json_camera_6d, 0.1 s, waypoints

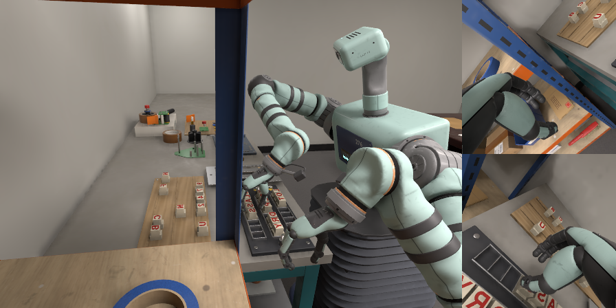R 59 145 719, -4 92 38, -99 3 -15, 33, tips 12 17 104, 18 63 106, 4 62 105. L 129 191 469, -2 93 38, 99 -4 15, 34, tips 13 -16 104, 18 -63 106, 4 -63 105. Base. Camera 470, 2 -93 -37
{"right": {"position": [0.059, 0.145, 0.719], "rotation": [0.152, 0.383, -0.911, -0.988, 0.026, -0.154], "gripper": 0.033, "thumb": [0.012, 0.017, 0.104], "index": [0.018, 0.063, 0.106], "middle": [0.004, 0.062, 0.105]}, "left": {"position": [0.129, 0.191, 0.469], "rotation": [-0.150, -0.375, 0.915, 0.989, -0.041, 0.145], "gripper": 0.034, "thumb": [0.013, -0.016, 0.104], "index": [0.018, -0.063, 0.106], "middle": [0.004, -0.063, 0.105]}, "base": [0.000, 0.000, 0.000]}

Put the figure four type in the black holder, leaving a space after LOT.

{"right": {"position": [0.028, 0.138, 0.737], "rotation": [0.150, 0.393, -0.907, -0.987, 0.014, -0.157], "gripper": 0.034, "thumb": [0.012, 0.016, 0.105], "index": [0.018, 0.063, 0.105], "middle": [0.004, 0.063, 0.105]}, "left": {"position": [0.130, 0.191, 0.469], "rotation": [-0.147, -0.377, 0.914, 0.989, -0.042, 0.142], "gripper": 0.033, "thumb": [0.013, -0.016, 0.104], "index": [0.018, -0.062, 0.106], "middle": [0.004, -0.063, 0.105]}, "base": [0.000, 0.000, 0.000]}
